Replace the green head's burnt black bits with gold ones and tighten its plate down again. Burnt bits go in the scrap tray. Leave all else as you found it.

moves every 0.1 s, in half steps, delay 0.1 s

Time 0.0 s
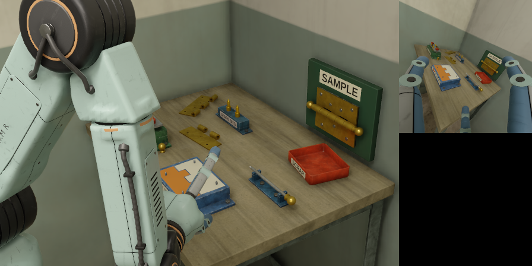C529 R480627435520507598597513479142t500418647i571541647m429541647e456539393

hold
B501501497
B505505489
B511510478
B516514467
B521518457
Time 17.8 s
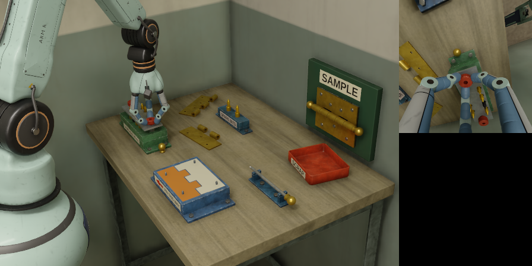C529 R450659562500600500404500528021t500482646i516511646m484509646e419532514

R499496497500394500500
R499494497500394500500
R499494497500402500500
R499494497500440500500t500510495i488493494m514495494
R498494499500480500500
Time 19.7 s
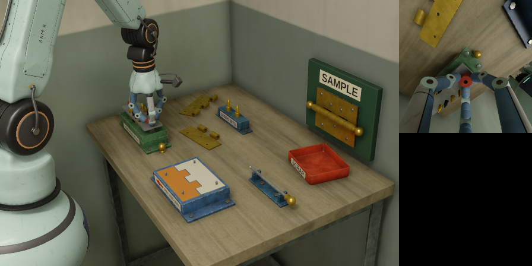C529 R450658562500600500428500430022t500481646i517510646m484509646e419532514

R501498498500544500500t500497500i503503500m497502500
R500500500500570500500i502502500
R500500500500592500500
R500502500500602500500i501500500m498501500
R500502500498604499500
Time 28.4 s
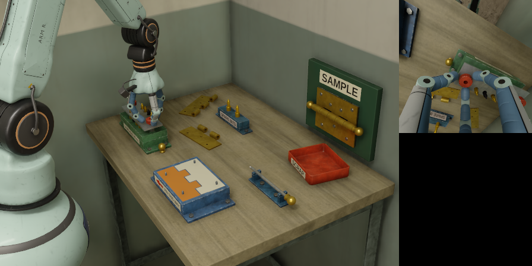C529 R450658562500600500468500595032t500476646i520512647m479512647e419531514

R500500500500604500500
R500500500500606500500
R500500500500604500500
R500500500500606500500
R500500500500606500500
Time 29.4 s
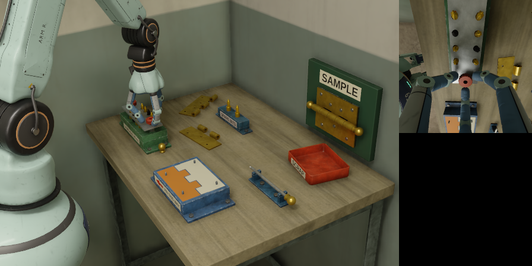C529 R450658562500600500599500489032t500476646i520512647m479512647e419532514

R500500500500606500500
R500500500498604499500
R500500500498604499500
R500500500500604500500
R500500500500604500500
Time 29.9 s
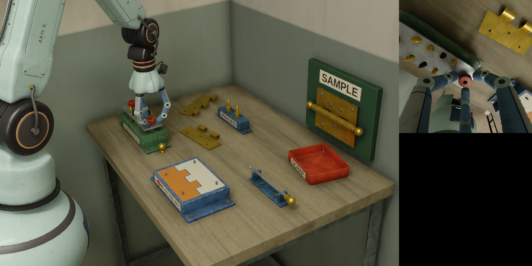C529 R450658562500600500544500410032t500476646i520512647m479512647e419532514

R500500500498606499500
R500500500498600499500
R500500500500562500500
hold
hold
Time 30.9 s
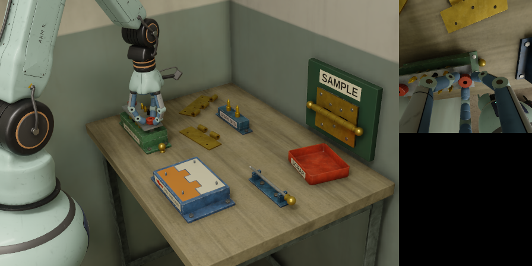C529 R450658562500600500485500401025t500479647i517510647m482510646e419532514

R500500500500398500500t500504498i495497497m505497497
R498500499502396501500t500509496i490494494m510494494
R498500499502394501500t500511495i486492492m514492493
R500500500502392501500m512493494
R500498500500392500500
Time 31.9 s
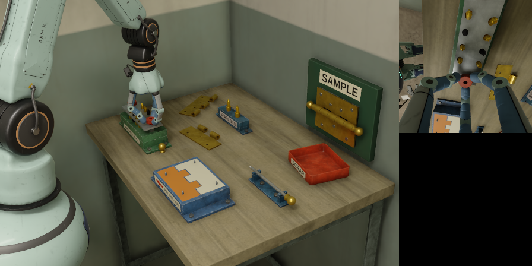C529 R450658562500600500596500528022t500481646i516509646m484510645e419532514

R501498498502392501500
R501498498502394501500
R500498500500394500500
R500498500500392500500
R501498498502392501500
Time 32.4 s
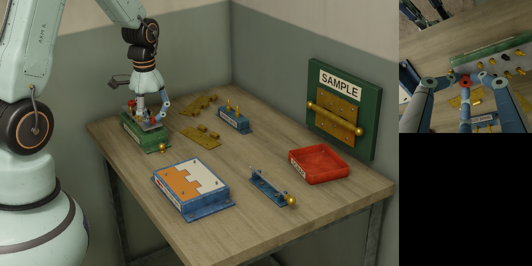C529 R450658562500600500527500596022t500481646i516509646m484509645e419532514

R501498498502392501500
R500498500501394498500
R500498500501394498500
R501498498500392500500
R501498498500392500500
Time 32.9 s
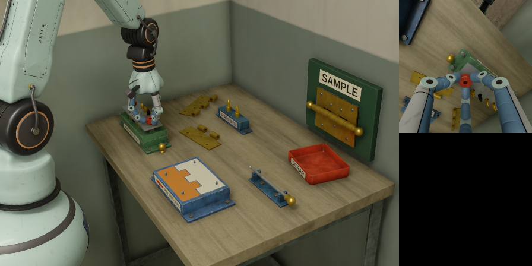C529 R450658562500600500432500573022t500481646i516510646m484510646e418531514

R500498500502394501500
R500496500502392501500
R500496500500394500500
R500496500500392500500
R500494500500394500500
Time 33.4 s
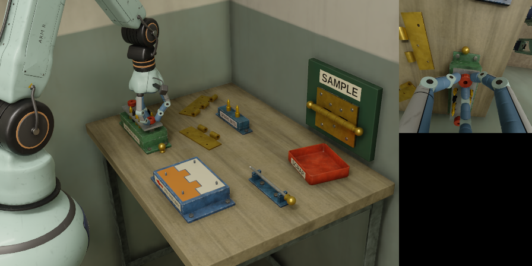C529 R450658562500600500402500480022t500481646i516510646m483509646e418531514

R500494500502400501500
R500494500502438501500
hold
R500494500501496498500
hold
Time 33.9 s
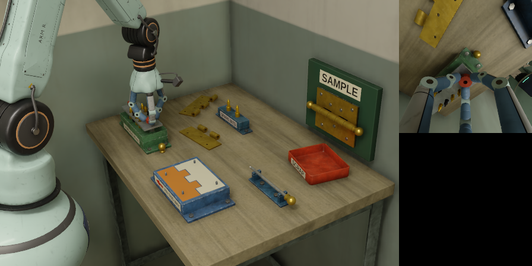C529 R450658562500600500429500430022t500481646i516510646m483510646e419531513

hold
R500500500
hold
hold
hold
R500496500500504500500t500508496i489493494m510493495
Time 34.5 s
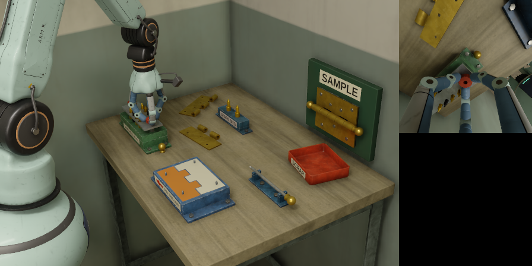C529 R450658562500600500429500429022t500481646i516510646m483510646e418531513

R500494500500510500500t500503499i495497498m504497498
R500494500500526500500t500499500i500501500m499500500
R500496500500544500500t500497500i502502500m498501500
R500498500500570500500m498501500
R500500500497592501500i501501500
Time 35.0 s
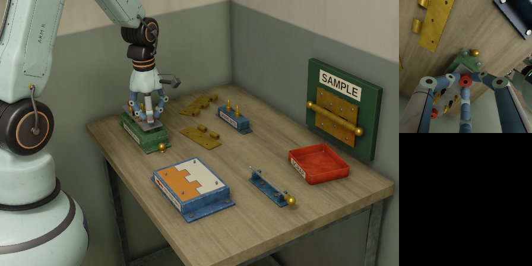C529 R450657562500600500417500444025t500479646i517511647m482510646e418531513

R498502499497602501500
R500504500500604500500i502501500
R500502500500606500500t500499500m499501500
R500502500498606499500
R500502500498604499500t500498500i501500500
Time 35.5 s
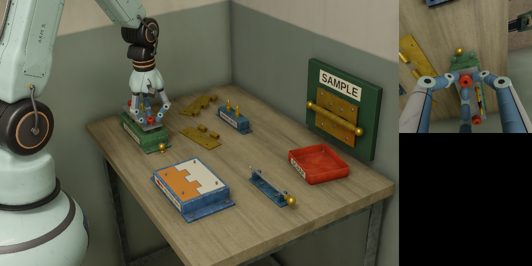C529 R450658562500600500406500535029t500478646i519512646m480511646e418531513

R500500500500606500500i501500500
R500500500500606500500m499500500
R500500500500606500500
R500500500499606502500
R500500500499606502500
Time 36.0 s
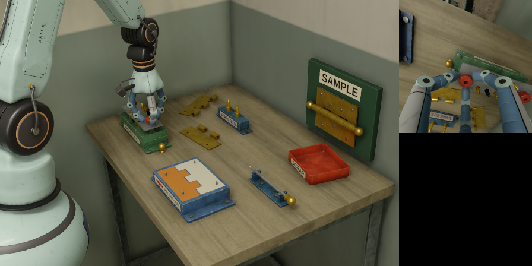C529 R450658562500600500479500598032t500476646i521512646m479512646e418531514

R500500500498604499500
R500500500498606499500
R500500500500604500500
R500500500500606500500
R500500500500606500500
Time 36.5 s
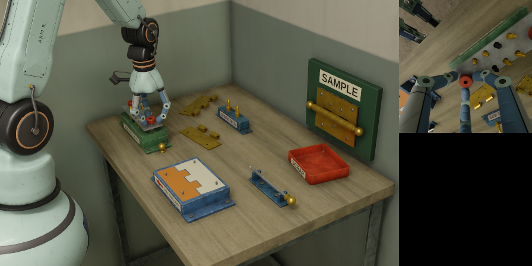C529 R450658562500600500571500570032t500476646i521512646m479512646e419531514

R500500500500604500500
R500500500500604500500
R500500500498606499500
R500500500498604499500
R500500500500604500500
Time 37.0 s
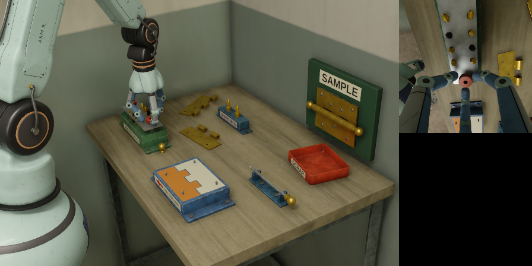C529 R450658562500600500597500477032t500476646i521512646m479512646e418531514

R500500500500606500500
R500500500500606500500
R500500500500604500500
R498500499498608499500
R500500500498606499500
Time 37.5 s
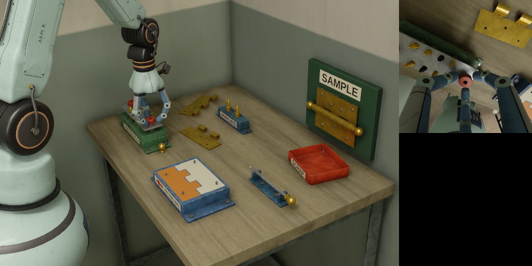C529 R450658562500600500533500406032t500476646i521512646m479512646e418531513

R500500500500598500500
R500500500500560500500
R500500500500522500500
hold
hold
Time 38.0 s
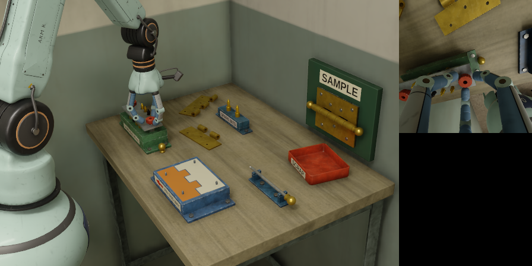C529 R450658562500600500466500406032t500476646i521512646m479512646e418531513

R500500500500488500500t500504500i496498500m504498500
R500500500500470500500
R500500500500438500500i496498500
R500500500500408500500t500504500i496497500m504498500
R500498500500396500500t500499500i496497500m504498500
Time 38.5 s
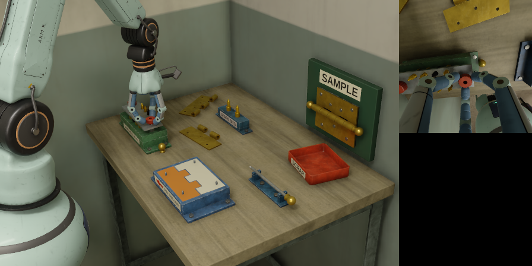C529 R450658562500600500491500400026t500479646i517511647m482510646e418531514

R500498500502392501500t500501500i499499500m501500500
R500500500502392501500t500505498i494496496m506497497
R500500500500392500500t500509496i489493493m511494494
R499500502500392500500t500510495i486491492m513493492
R499500502502392501500i487492493m513493493
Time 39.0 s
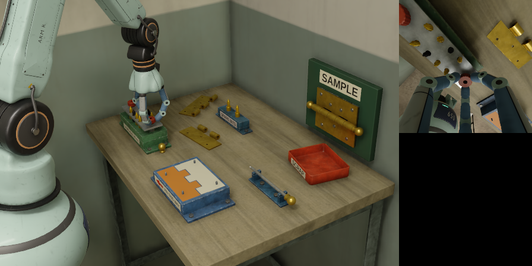C529 R450658562500600500580500439022t500480646i516510646m484509646e418531513

R500498500502394501500
R498498499500392500500
R498498499500390500500
R500498500500392500500
R500498500502394501500
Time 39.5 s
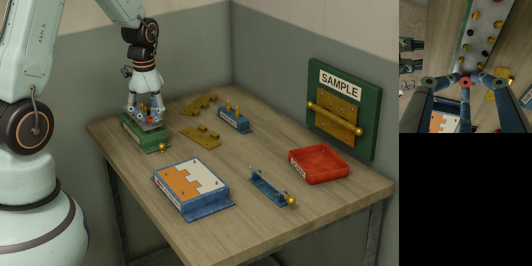C529 R450658562500600500593500537021t500481645i516510646m484509646e418531514

R498498499502392501500
R498498499500392500500
R498498499500392500500
R500498500500392500500
R500498500500394500500
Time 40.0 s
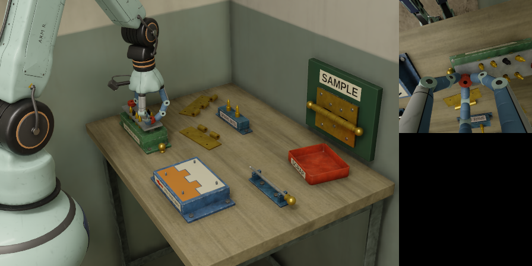C529 R450658562500600500516500599021t500481645i515510646m484509646e418531514

R498498499500392500500
R498498499502394501500
R500498500502392501500
R501498498500394500500
R500498500500392500500
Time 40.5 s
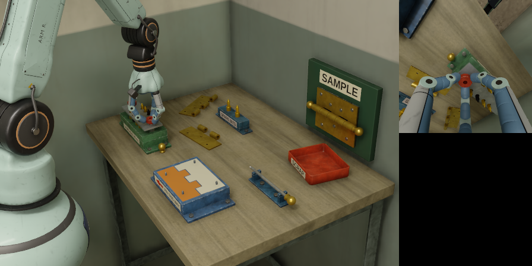C529 R450658562500600500425500566021t500481645i515510646m484509646e418531513

R500496500500390500500
R500496500502390501500m513495494
R500496500502392501500
R500494500503392499500
R500494500503400499500
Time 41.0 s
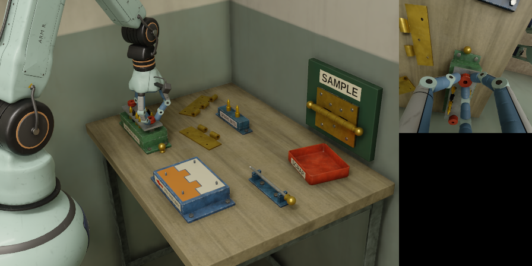C529 R450658562500600500405499470021t500481645i516510646m484509646e418531514

R500494500500438500500
hold
hold
hold
R500500500500500500500
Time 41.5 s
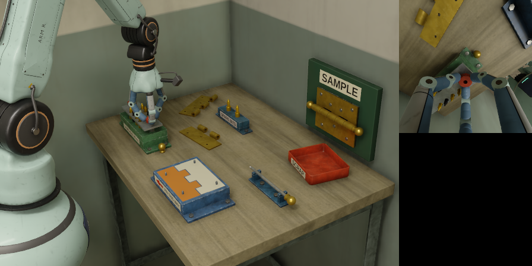C529 R450657562500600500430500429021t500481645i516510646m484509646e418531513

hold
hold
hold
R500496500500504500500t500505498i492495496m508496496
R500494500500510500500t500501500i499499500m501499500
R500494500500524500500t500498500i501501500m498501500
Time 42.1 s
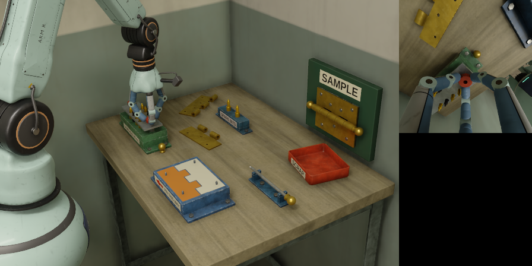C529 R450657562500600500428500431022t500481646i516510647m484510646e418531513

R500496500500542500500t500497500i502502500m497501500
R500500500500570500500
R500502500500594500500t500499500
R500502500498602499500t500501500i501501500m499501500
R500502500498606499500t500499500i502500500m499501500
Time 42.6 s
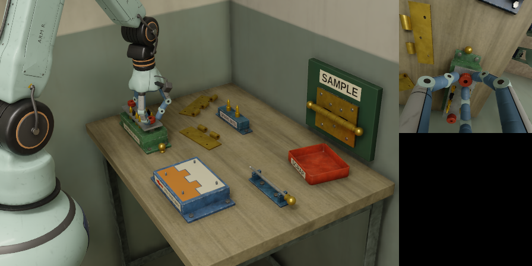C529 R450657562500600500401500485028t500478646i518512647m481511646e418531513

R498502499500606500500m498501500
R498502499500604500500t500498501
R500500500500604500500i501500500
R502500501499604502500
R500500500497606501500
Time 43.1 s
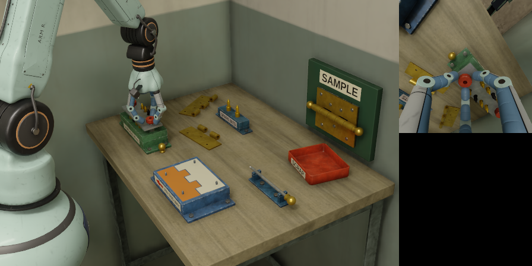C529 R450657562500600500434500575032t500476647i520512647m479512646e418531513

R500500500498606499500
R500500500500604500500
R500500500500606500500
R500500500500604500500
R500500500500606500500
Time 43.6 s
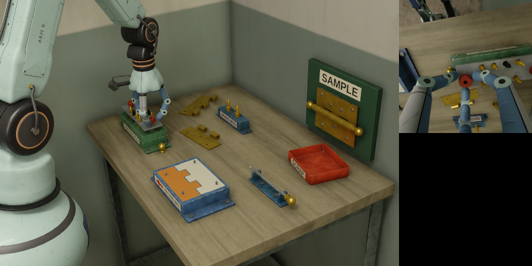C529 R450657562500600500528500596032t500476647i521512647m479512646e418531513

R500500500498606499500
R500500500498606499500
R500500500500604500500
R500500500500604500500
R500500500500604500500
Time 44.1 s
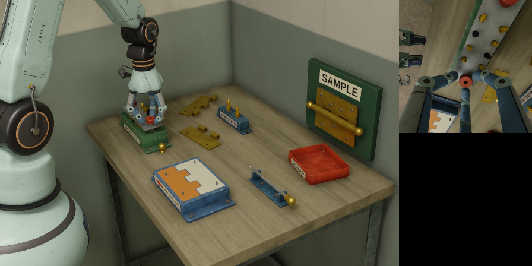C529 R450657562500600500596500527032t500476647i521512647m479512646e418531513

R500500500500604500500
R500500500500606500500
R500500500500606500500
R500500500500606500500
R500500500500604500500
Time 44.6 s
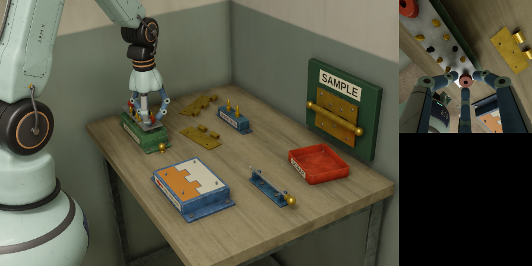C529 R450657562500600500575500433032t500476647i521512647m479512646e418531513

R500500500498606499500
R500500500497606501500
R500500500500604500500
R500500500500598500500
R500500500500562500500
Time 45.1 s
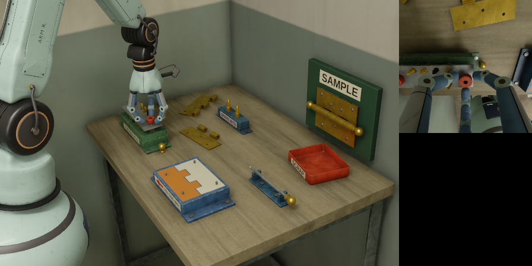C529 R450658562500600500485500401032t500476647i521512647m479512646e418531513

R500500500
hold
R500500500500500500500
R500500500500498500500t500505500i495497500m504498500
R500500500500488500500
R500500500500472500500t500505500i495497500m504498500
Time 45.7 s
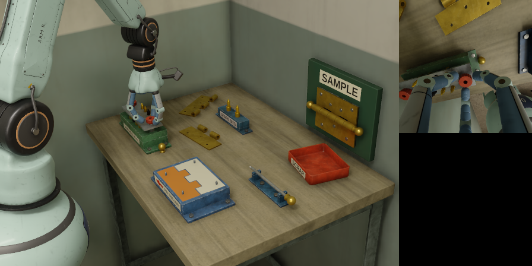C529 R450657562500600500468500405030t500477647i520511647m480512646e418531513

R500500500500440500500t500501500i499499500m504498500
R500500500500410500500m504498500
R500500500500396500500t500505498i494496497m504497498
R500500500502394501500t500510496i488493494m509495495
R500500500502392501500t500513494i484490491m513493492
